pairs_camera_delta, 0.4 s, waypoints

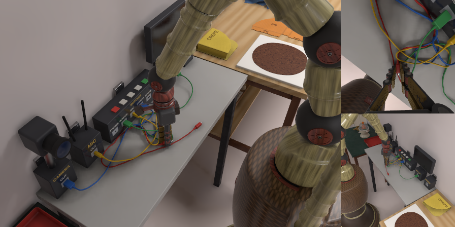R -14 92 1160, 4 70 71, -26 -68 69, 11. Base. Camera 910, 0 -71 -71

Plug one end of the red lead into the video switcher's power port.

position x=+4 y=-19 z=-13 rotation rx=+0.0 ry=-1.7 rz=-1.8 grip=-11 | base forward=+0 left=+0 turn_left=+0.0
